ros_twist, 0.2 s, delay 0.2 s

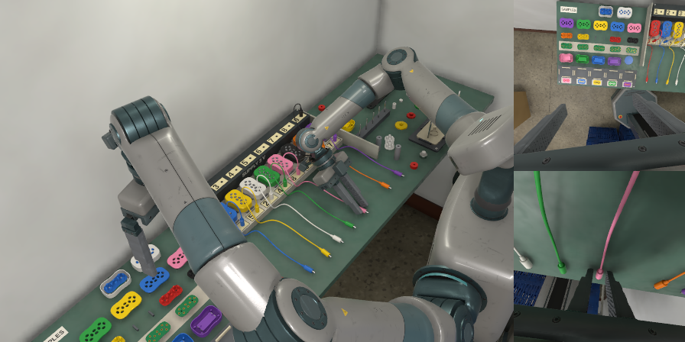R 386 -262 17, -70 9 -70, -13 -99 0, 24. L 523 379 522, 0 0 -100, 0 -100 0, 128. Base. Camera 68 801 1264, 38 -60 -70, -88 -48 -7

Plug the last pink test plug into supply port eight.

right_twist: {linear: {x: 0.000, y: 0.000, z: 0.000}, angular: {x: 0.00, y: 0.00, z: 0.00}}
right_gripper: {position: 0.000}
left_twist: {linear: {x: 0.000, y: 0.000, z: 0.000}, angular: {x: 0.00, y: 0.00, z: 0.00}}
left_gripper: {position: 0.128}
cmd_vel: {linear: {x: 0.000, y: 0.000}, angular: {z: 0.00}}
